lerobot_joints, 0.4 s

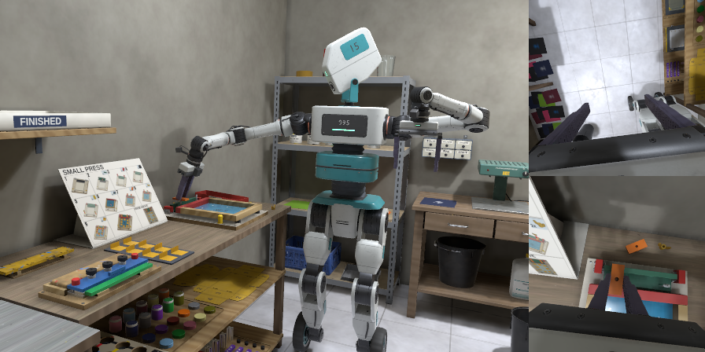R joints 44 71 -45 74 -125 86 90, 436 -654 872, -1 -36 -93, -100 2 0, 29. L joints 112 70 -91 114 -74 105 -134, 380 331 1079, 0 0 -100, 0 -100 0, 128. Torso joints 383. Base. Camera 2056 458 1275, -91 -40 -15, -40 91 3
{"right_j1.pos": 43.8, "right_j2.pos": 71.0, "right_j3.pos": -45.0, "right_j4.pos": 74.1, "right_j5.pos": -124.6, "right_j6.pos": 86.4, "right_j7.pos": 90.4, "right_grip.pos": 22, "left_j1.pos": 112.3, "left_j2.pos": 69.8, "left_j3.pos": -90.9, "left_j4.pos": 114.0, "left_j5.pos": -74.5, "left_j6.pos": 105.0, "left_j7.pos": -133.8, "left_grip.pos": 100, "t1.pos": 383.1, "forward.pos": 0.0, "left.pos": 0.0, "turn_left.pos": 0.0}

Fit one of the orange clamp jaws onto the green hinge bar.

{"right_j1.pos": 43.2, "right_j2.pos": 71.2, "right_j3.pos": -45.1, "right_j4.pos": 74.8, "right_j5.pos": -124.5, "right_j6.pos": 86.2, "right_j7.pos": 91.0, "right_grip.pos": 0, "left_j1.pos": 112.3, "left_j2.pos": 69.9, "left_j3.pos": -90.9, "left_j4.pos": 114.1, "left_j5.pos": -74.5, "left_j6.pos": 105.0, "left_j7.pos": -133.8, "left_grip.pos": 100, "t1.pos": 383.2, "forward.pos": 0.2, "left.pos": 0.0, "turn_left.pos": 0.0}
